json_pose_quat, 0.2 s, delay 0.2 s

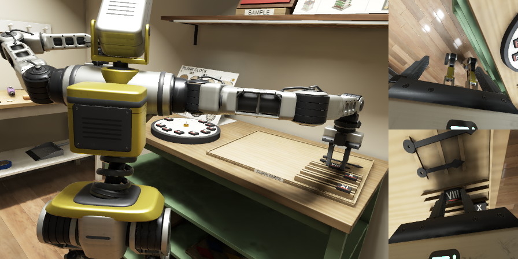R 127 -710 42, 0 0 -100, -62 -78 0, 35. L 360 162 171, 0 0 -100, 0 -100 0, 110. Base. Camera -744 -204 388, 96 -2 -29, 1 -100 8
{"right": {"position": [0.127, -0.710, 0.042], "rotation": [0.001, 0.945, -0.328, -0.001], "gripper": 0.035}, "left": {"position": [0.360, 0.162, 0.171], "rotation": [0.000, 1.000, 0.001, 0.000], "gripper": 0.110}, "base": [0.000, 0.000, 0.000]}

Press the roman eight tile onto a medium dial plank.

{"right": {"position": [0.129, -0.707, 0.065], "gripper": 0.000}}
